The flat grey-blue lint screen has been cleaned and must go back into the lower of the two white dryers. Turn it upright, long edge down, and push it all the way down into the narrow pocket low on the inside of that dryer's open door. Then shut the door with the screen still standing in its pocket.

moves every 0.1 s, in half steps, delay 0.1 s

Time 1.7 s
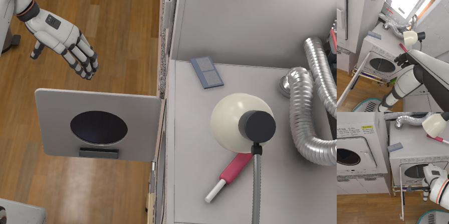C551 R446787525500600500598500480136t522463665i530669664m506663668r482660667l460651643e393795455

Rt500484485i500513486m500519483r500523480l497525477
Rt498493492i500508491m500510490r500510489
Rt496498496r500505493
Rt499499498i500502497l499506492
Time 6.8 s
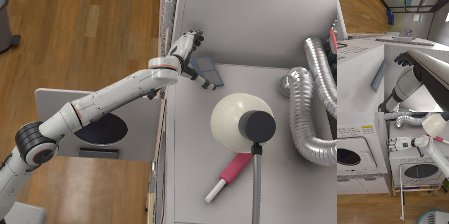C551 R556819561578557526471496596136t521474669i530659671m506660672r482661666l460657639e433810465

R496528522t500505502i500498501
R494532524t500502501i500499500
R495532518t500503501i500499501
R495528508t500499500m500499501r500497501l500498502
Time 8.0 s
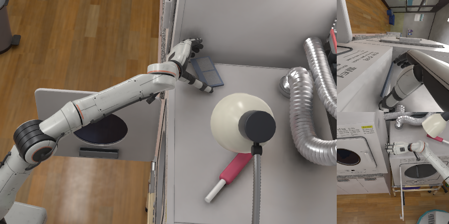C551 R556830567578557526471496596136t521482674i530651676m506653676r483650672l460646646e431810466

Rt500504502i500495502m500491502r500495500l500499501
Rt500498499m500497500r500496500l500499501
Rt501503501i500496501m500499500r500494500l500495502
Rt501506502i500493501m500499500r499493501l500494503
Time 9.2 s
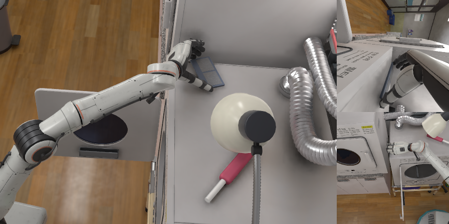C551 R556830567578557526471496596133t520486676i530644677m506638678r482635673l460636651e431809466

R475498482502506498500t502507502
R460498471500512500500i500492502
R449498462500514500500t503507502
R436500452500518500500i500492502
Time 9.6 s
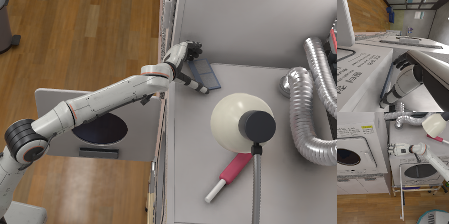C551 R550830562580556522477496597134t519486676i530644677m506639678r482635673l460636651e421803460

R428502446500520502500t503510503i499491502m500499500
R424502443500522502500t503512503i499490502
R428502446498522502500
R438502451498520502500t505511503
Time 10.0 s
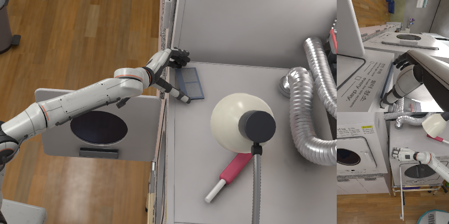C551 R536831550583555510491495599133t518487676i529644677m506638678r482635673l460636651e402796450

R449504460500516502500t505508502i500491502
R462504469500512502500t505505502m500501500
R474504480500508502500t505504502i500492502
R489504489t504504502i500493502m500502500
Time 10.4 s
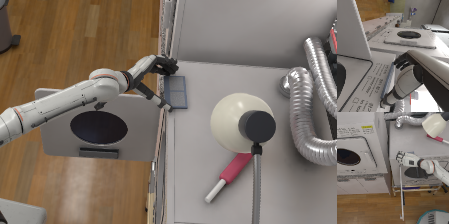C551 R526831542583555501501495600134t519485675i529644677m506638678r482635673l460636651e393794444

Rt504509503i500492502m500500501
Rt500507502i500494501
R502498498t499508502i501494501m500499500
hold
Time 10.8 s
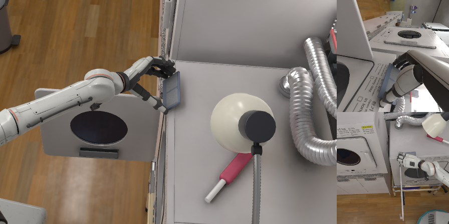C551 R524831541583556501502495600131t522487676i529641678m506639679r482635673l460636651e392794443

hold
R506498499i500496501m500498500
R508496499t500504501i500497500m500497500
R510494497t500503501i500498500m500498500
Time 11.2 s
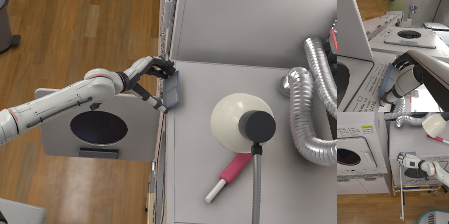C551 R524831541583556501502495600129t521489677i530639678m506640678r482635673l460636651e393794443

R512494497
R514494497t500502501i500499501m500499500
R516496497
R516498497t500501500m500501500
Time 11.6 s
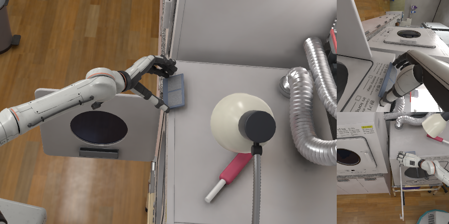C551 R526830541583556501502495600128t521490677i529640678m506638678r482635673l460636651e394794444

R514502499l500499500
R510502499t500501500i501497500
R508502499r500499500
hold
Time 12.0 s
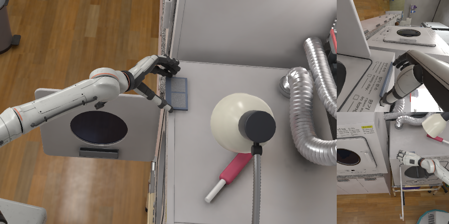C551 R528829541583556501502495600129t521490677i529640678m506639678r482635673l460635652e395794445

Rm500499500
R504500496
hold
Rl500500501
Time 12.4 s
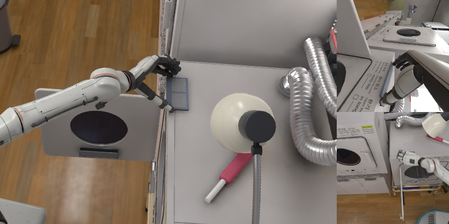C551 R529829541583556501502495600128t521490676i529640678m506638678r482634673l460635651e395794445

hold
R502496498
R506490499t500502501i501497501
R514486501t500507502i500495501m500498500r500499500
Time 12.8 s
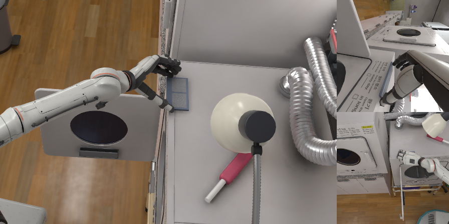C551 R529829541583556501502495600126t521490677i530638678m506638678r482634673l461634652e396794445

R520488502t500508502i500495501l500501500
R524492502t500508501m500498500
R524498502500500500500t500495498i500500499m500498500
R518502502t500498498i500499499m500496500
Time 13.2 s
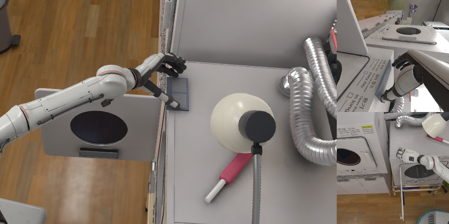C551 R534828542583556500503496600115t521498678i530633679m506636678r482633673l461634652e400795448

R510506499i500499499
R504508498t500503500
R498508498t500504500
Rt500504500
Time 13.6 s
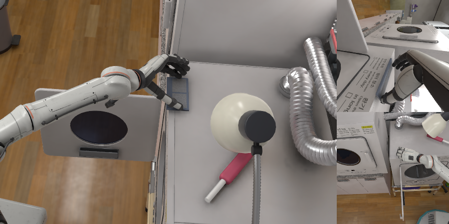C551 R536829542583556500503495600115t520496677i529633678m506633678r482633673l461635652e401795449

Rt501504500
R498502500t501501501i501498501m500499500l500503499
R498498498t501505501i501496501m500498500
Rt502509501i501494501m500497500l500501499
Rt502510501l500499500
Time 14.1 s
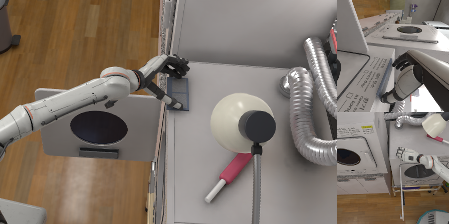C551 R536829542583556500503495600110t520500677i529632678m506632678r482633673l461637651e401795449

Ri500493500m500497500r500492500l500499501
Rl499498501
R498502500502500500500t501507501
R498506498504500500500t501506501i500494501m499500500l500502499
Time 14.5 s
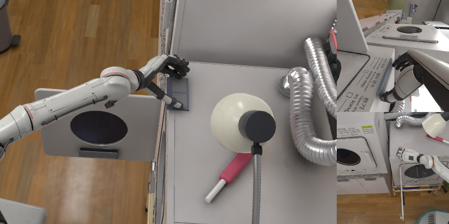C551 R536829542583556500503495600108t520501677i529631678m506629678r482626673l461633653e401795449

R498508496506500501500t502505501m500501500l501500500
R496508498t503504501i501495501l500499500
R494508498t504505500i501494500
R488506499t504507501l500501500
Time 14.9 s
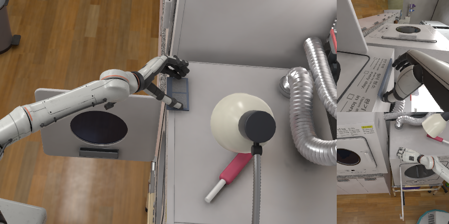C551 R535829542583556502503493600108t517501677i529631678m506629678r482626673l461631654e400795448

R482506498i501493501m500499500l500498501
R478506498t505506501i501494501
R480506498t505504501m499500500
R484506499t505505501
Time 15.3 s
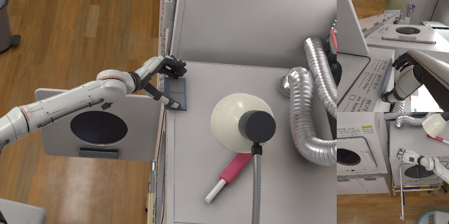C551 R532830542583555502503492600107t516501677i529632678m506629678r482626673l461629654e397795446

R490506499l500499500
Rt505506501
Rt505507501i501493500m501500500
Rl500501500
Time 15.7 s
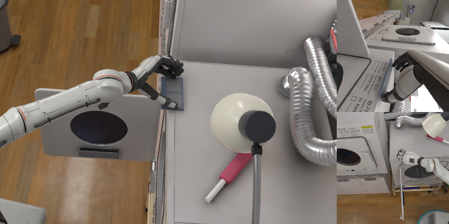C551 R531830542583555502503492600107t516501677i529631678m505629678r482626673l461627655e396795446

hold
R498502498t505506501i501494501
R498492498t505505501
R496482498500500500500i501495501m500501500r500501500
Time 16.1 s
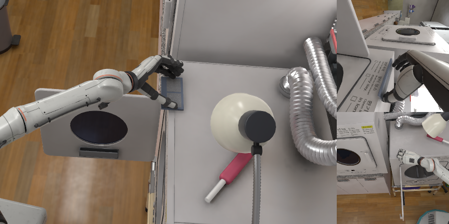C551 R531829542583556502503493600108t518501677i530631678m506629678r482626673l461628655e397795446

R492476497t504502500i500498500m500503500r500504500l500503499
R480476496t501496499i500501500m500496500r500496500l500496500
R462480497i500502500m500489500r500489500l500490501
R452486496496498498500t500494499m500488500l500488501
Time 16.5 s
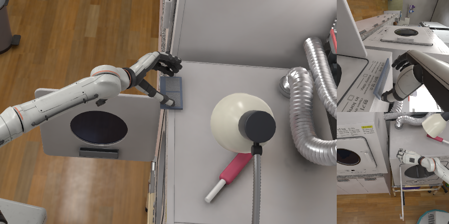C551 R527825542583556502503493600108t521499677i530631678m506625678r482622673l461624655e394794444

R458490496486492497500m500488500r500489500l500488500
R470496497476488496500i500501500m500488500r500488500l500489500
R478498498470484493500m500488500r500488500l500489500
R480502498467484491500m500488500r500487500l500489500
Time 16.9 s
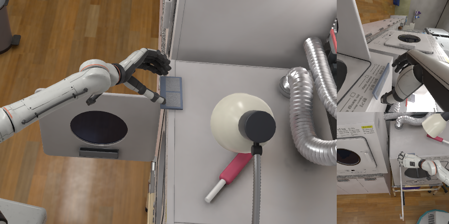C551 R519824542585552501494508599103t521496676i530632678m506610678r482607673l461609655e391794442

R482502498467484489500i500501500m500488500r500488500l500490500
R484504499467484491500t500502500m499493500r500499500l500502500
R486506495467486491500t500511501i500496500m500501499r500514500l500515500
R488508497467486489500t500502500i500500499m500499500r500506500l500502500
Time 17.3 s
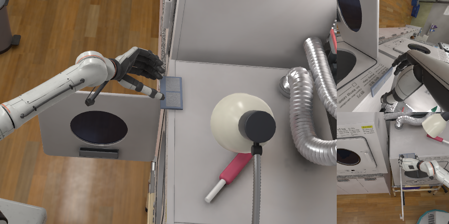C551 R516825542589545499484534593095t521499677i530632678m506600678r482603673l461607656e392794443

R490510497467486489500t500506500i500495500m500495500r500494499l500495499
R492512497467488489500t500507500i500491500m500496501
R494512498467488489500t500513500i500487500m500496500r500494500l500496500
R496512496467488489500t500513500i500488500r500496500l500495500
